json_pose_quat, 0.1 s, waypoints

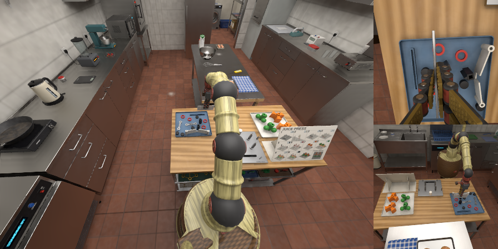R 726 -343 1023, 1 0 -100, -93 37 -1, 3. Base. Camera 50 155 1792, 57 -26 -78, -42 -91 0
{"arm": {"position": [0.726, -0.343, 1.023], "rotation": [0.001, -0.560, 0.828, -0.004], "gripper": 0.003}, "base": [0.000, 0.000, 0.000]}

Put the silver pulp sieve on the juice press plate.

{"arm": {"position": [0.648, -0.362, 1.023], "rotation": [-0.001, -0.563, 0.826, -0.003], "gripper": 0.000}}
